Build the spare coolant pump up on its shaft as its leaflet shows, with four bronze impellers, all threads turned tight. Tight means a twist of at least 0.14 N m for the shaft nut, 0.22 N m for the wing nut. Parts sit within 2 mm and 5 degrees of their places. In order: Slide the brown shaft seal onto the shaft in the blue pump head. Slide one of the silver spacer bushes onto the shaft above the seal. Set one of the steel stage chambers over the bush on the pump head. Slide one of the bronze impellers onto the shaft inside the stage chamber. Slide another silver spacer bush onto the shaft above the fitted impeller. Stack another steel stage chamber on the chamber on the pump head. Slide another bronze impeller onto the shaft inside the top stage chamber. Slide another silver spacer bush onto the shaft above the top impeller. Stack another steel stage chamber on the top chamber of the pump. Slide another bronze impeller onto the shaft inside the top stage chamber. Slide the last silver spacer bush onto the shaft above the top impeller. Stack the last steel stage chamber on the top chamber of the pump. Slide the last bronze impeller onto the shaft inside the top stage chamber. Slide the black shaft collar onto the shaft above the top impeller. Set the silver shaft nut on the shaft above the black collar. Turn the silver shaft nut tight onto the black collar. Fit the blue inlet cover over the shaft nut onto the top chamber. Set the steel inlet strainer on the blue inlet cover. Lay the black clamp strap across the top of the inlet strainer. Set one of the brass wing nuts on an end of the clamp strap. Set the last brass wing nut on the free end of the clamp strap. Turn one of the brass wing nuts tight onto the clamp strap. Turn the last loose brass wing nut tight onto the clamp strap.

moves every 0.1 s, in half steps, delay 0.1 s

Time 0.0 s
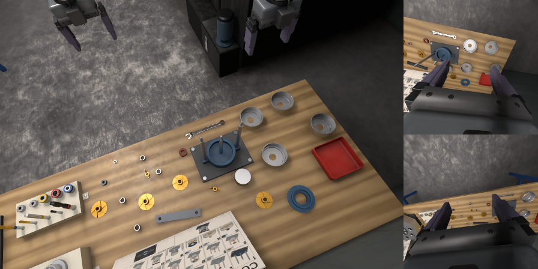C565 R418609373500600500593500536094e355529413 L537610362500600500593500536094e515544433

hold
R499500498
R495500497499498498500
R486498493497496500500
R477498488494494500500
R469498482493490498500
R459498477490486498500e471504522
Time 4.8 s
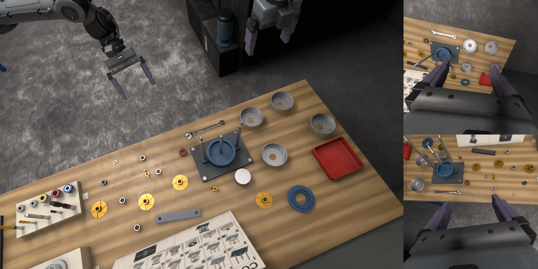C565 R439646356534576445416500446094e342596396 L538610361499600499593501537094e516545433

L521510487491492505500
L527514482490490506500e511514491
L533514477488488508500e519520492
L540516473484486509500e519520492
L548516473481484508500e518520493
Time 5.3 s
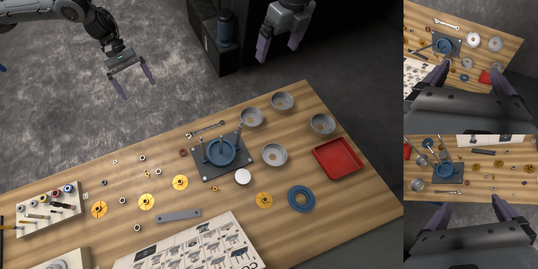C565 R439646356534576445415500447094e342596396 L546614356493599488588512546094e520548432

L555516469478484508500e522522492
L564514467475484508500e525524492
L569514467475484508500e526526494
L572510467474484506500e529528494
L575506468471488503500e526532494
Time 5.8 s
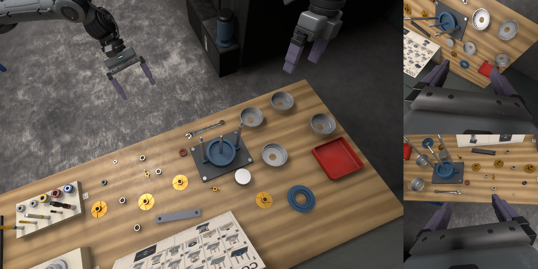C565 R439646356534576445416500446094e342595397 L564618347489593465579529554094e527556430

L577504471470490502500e526534494
L577500473469492503500e526534496
L573496477470494502500e526536496
L568494481470498499500e523538496
L561492485470502499500e521538497
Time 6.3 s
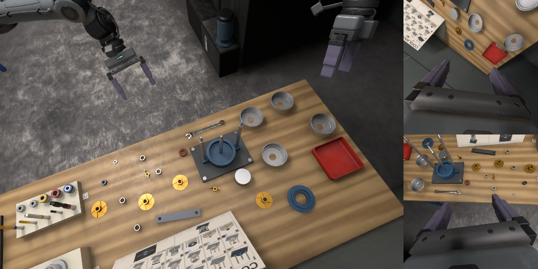C565 R439646356534576445416500447094e342595397 L582618341491581442575544549094e534563429

R500500500 L552490490472506498500e521536497
L540490492475510498500e521538500
L530492495477512498500e521540500
L518494500480516498500e518540500
L511496504484518500500e520540504
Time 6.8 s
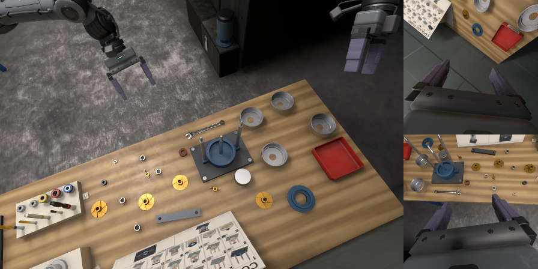C565 R439646356534577446415500447094e342596396 L594616339486565426580552531094e540574429

L502500506486520502500e520538504
L494504508488520502500e515532505
L486504512491520502500e511530504
L483506511493520504500e511530504
L482510513497518505500e511528504
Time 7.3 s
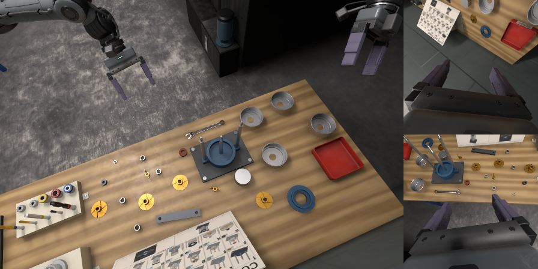C565 R439646356534577446415500447094e342596397 L593616342470557423583556508094e546585431

L480510514497518505500e510524505
L482510513498516504500e507522505
L485510513500514506500e510518505
L486510512500512506500e508516503
L489506509500508503500e504510502
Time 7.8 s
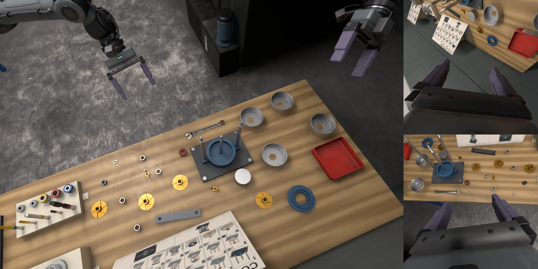C565 R439646356534577446415500447094e342596397 L588619345457554428581559497094e547590432

L492504506501504502500e501506502
L495502504501502502500e501504502
Le500502503
hold
hold
hold
